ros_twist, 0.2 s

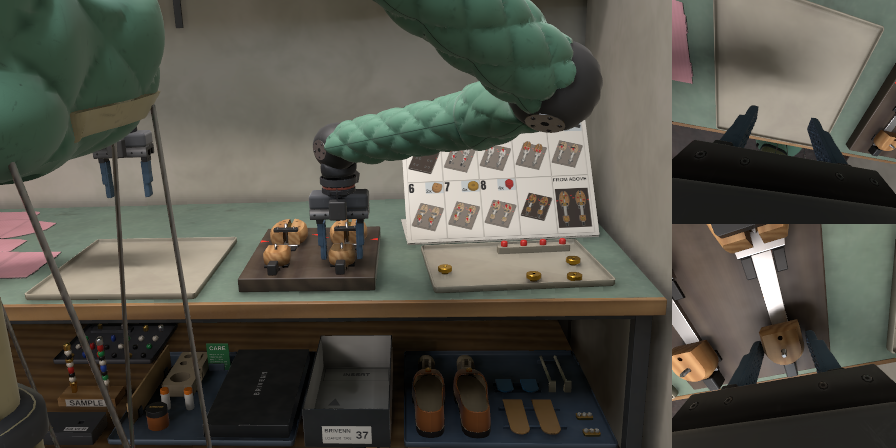R 692 -112 55, 0 0 -100, 29 -96 0, 59. L 627 326 172, 0 0 -100, 30 -95 0, 70. Base. Camera -509 -623 507, 88 38 -29, 38 -92 -5

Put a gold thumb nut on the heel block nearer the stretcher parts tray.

right_twist: {linear: {x: 0.002, y: -0.010, z: 0.148}, angular: {x: 0.00, y: 0.00, z: 0.15}}
right_gripper: {position: 0.059}
left_twist: {linear: {x: 0.000, y: 0.000, z: 0.000}, angular: {x: 0.00, y: 0.00, z: 0.00}}
left_gripper: {position: 0.070}
cmd_vel: {linear: {x: 0.000, y: 0.000}, angular: {z: 0.00}}
